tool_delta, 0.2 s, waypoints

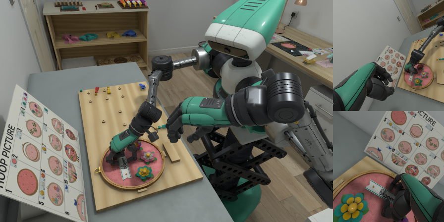R -120 659 525, 0 99 -11, -94 -3 -34, 16, tips 16 25 107, 17 67 108, 7 45 63, -10 43 55, -22 42 51. L 63 347 365, -23 97 12, 88 26 -40, 12, tips 15 -33 125, 21 -60 125, 4 -60 126, -12 -61 122, -28 -63 109. Base. Camera 1504, 4 61 79, 100 -6 0

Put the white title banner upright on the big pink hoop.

R500499492500500500507t500495500i499506500m500500505r500499504l500499503 L500500500500500500501t500500500i500500500m500500500r500500500l500500500 B500500500
